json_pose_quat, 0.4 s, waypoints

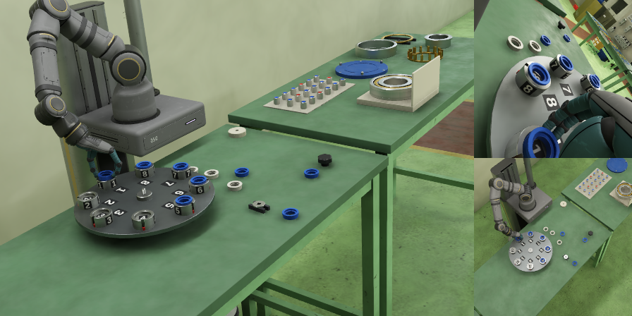R 218 -261 89, 0 0 -100, 81 58 0, 35, tips 12 14 104, 20 61 105, 6 61 105. Base. Camera 1504 -1183 783, -61 68 -41, 77 63 -9
{"arm": {"position": [0.218, -0.261, 0.089], "rotation": [0.001, 0.457, 0.889, 0.000], "gripper": 0.035, "thumb": [0.012, 0.014, 0.104], "index": [0.020, 0.061, 0.105], "middle": [0.006, 0.061, 0.105]}, "base": [0.000, 0.000, 0.000]}

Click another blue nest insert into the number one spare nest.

{"arm": {"position": [0.217, -0.261, 0.087], "rotation": [0.001, 0.458, 0.889, -0.001], "gripper": 0.037, "thumb": [0.012, 0.013, 0.104], "index": [0.020, 0.063, 0.105], "middle": [0.006, 0.062, 0.105]}}
